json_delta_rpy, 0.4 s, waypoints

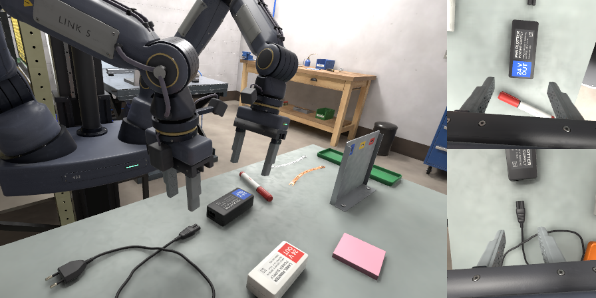R 495 56 97, -3 11 -99, 97 25 0, 46. L 455 245 101, 7 -25 -97, -97 -25 -1, 76. Camera 848 -125 359, -74 55 -39, 57 82 7

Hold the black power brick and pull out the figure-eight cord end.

{"right": {"position": {"x": 0.5, "y": -1.0, "z": 5.2}, "rotation": {"roll": 0.0, "pitch": 0.1, "yaw": 0.0}}, "left": {"position": {"x": -0.2, "y": 1.4, "z": 5.4}, "rotation": {"roll": 0.0, "pitch": 0.2, "yaw": 0.0}}}
